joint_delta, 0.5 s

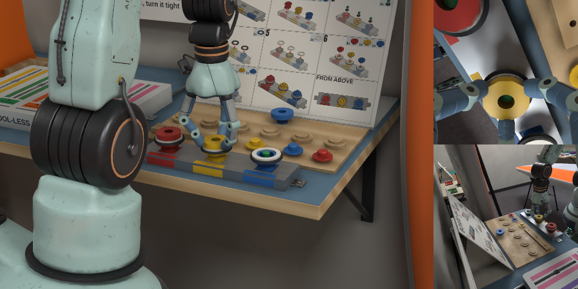R joints -18 3 130 -5 38 62, 305 105 912, 0 0 -100, 77 -64 0, 39, tips 0 -27 147, 24 13 146, -23 14 146. Torso joints 212. Camera -546 -739 1431, 65 64 -41, 69 -72 -4

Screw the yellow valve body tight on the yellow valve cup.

R501501497504503999485t500517494i477491490m518485490
